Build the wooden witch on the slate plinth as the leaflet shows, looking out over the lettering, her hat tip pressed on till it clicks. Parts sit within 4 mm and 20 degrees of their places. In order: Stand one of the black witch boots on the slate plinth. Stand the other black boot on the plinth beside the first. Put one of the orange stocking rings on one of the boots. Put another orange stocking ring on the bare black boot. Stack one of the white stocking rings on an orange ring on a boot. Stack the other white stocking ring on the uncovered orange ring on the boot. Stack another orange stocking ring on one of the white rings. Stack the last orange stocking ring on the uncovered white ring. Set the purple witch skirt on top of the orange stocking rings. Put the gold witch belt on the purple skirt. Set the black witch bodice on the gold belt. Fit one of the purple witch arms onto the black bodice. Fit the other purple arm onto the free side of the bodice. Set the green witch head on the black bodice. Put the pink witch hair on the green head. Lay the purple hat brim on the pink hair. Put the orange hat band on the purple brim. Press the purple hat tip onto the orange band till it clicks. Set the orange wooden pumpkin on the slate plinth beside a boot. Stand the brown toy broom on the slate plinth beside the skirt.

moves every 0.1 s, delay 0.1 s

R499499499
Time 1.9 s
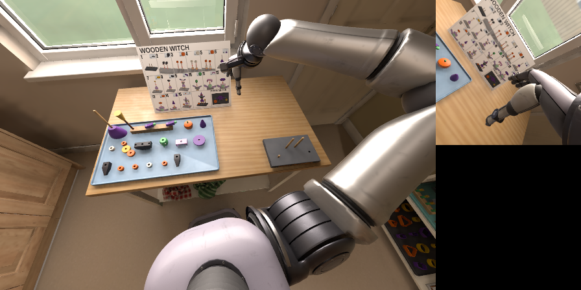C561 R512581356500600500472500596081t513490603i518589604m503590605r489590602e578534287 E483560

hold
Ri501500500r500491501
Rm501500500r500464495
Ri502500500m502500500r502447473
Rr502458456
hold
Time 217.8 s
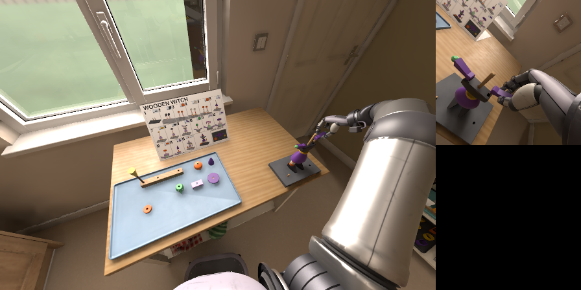C549 R607609357488599496462499592009t512528604i520548606m505550605r492536547e573544289 E493549

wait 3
Rm500496499
hold
R498499499
hold
hold
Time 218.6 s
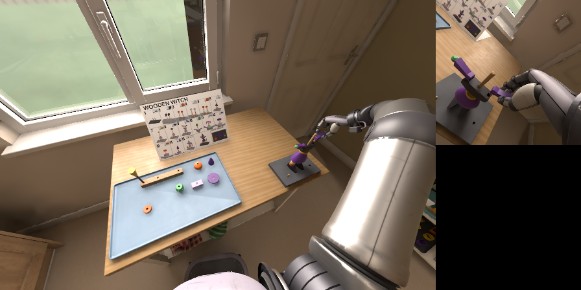C549 R607609357488599496462499592009t512528604i520549606m505550606r492536547e573543288 E493549

hold
R499500500500502500500
R500501500499504500500
R501503500499505500500
R501505499500504500500
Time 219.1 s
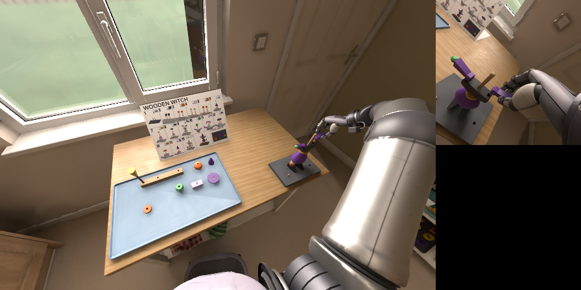C549 R607609357488599496464500593009t512528604i520549606m505550606r492536547e573543289 E493549

R500506499
R500507499
R499507499
R498508499
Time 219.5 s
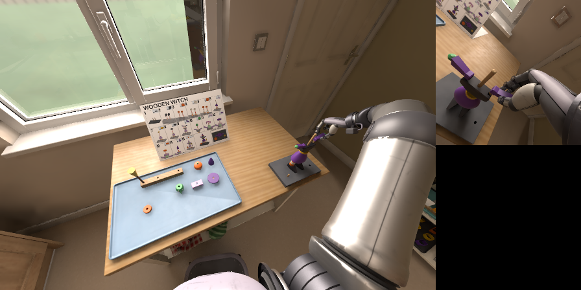C549 R607612357488599496467500594009t512528604i520549606m505550606r492536547e573544289 E493549

R498508499
R498507499500499499500
hold
hold
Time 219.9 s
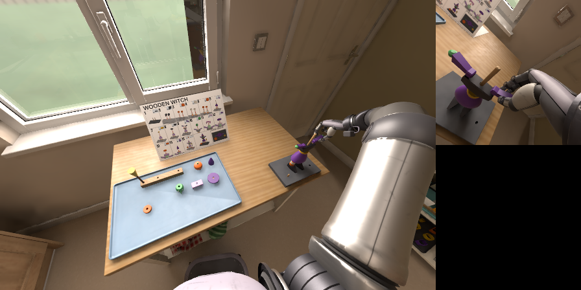C549 R607614357488599496466500594009t512528604i520548606m505550606r492536547e574545289 E493549

R499500499
hold
Ri498492497m500495497
hold
Rt501505499i499496499m500497499
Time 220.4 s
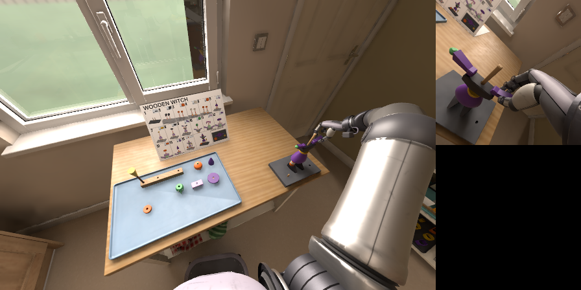C549 R607615357489599496466500594009t512528604i520548606m505550605r492536547e574545289 E493549

R499498499t500501500i501500500m500500501
R499497499t500499500i500502500m500502501
Rt500498500i500503500m500503500
R499495500t500496500i500504500m500504500
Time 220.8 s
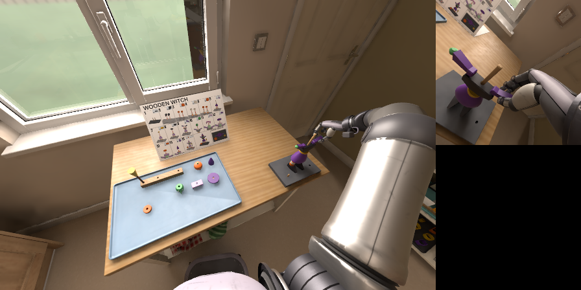C549 R607615357489599496466500594012t512526605i520550606m505551606r492536547e574545289 E493549

R500493500t500492500i500510500m500508500r500499502
R501484500t501485500i500516500m500515500r500499504
R502472500t501485500i500517499m500515499r500499504
R503458500i500511499r500499505
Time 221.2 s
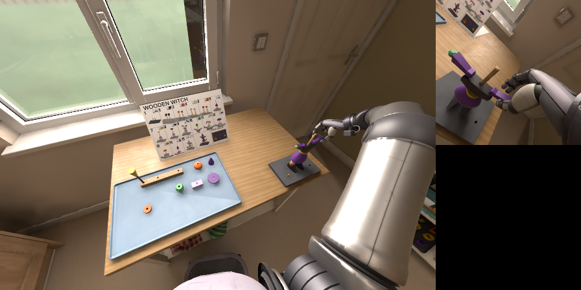C549 R607612357489599496466500594035t512516605i520563606m506563606r492535550e573543288 E493549

R502446500r500499504
R501442500r500500503
R500445500e496492497
R499454499r500500501
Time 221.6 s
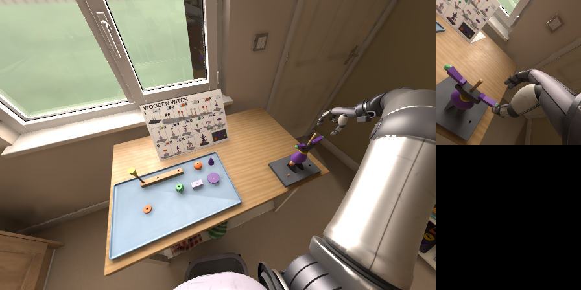C549 R608595358489599496466500594050t513508605i520571605m506570605r492534555e572539286 E493549

R499465499
R498477499
R499488499
hold
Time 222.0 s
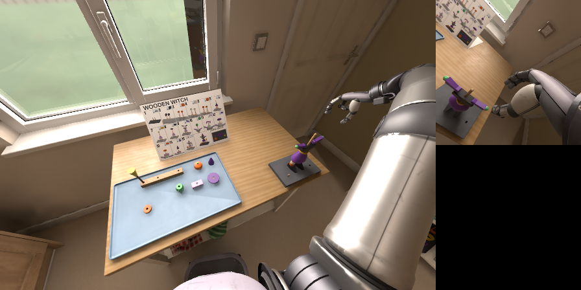C549 R608583358489599496466500594051t512508605i520571605m506570605r492534555e572538286 E493549

R499498499
hold
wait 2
R497500500499500501500
R494502500497501501500
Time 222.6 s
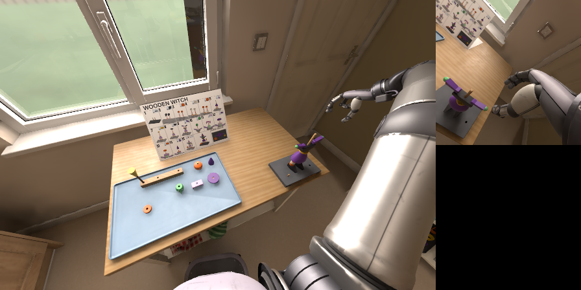C549 R608583358489599496466500594051t512508605i520571605m506570605r492534555e572538286 E493549

R489505500494502502500
R482508501491504503500e495500504
R476511501488505505500e493501504
R469515501485507505500e491500506
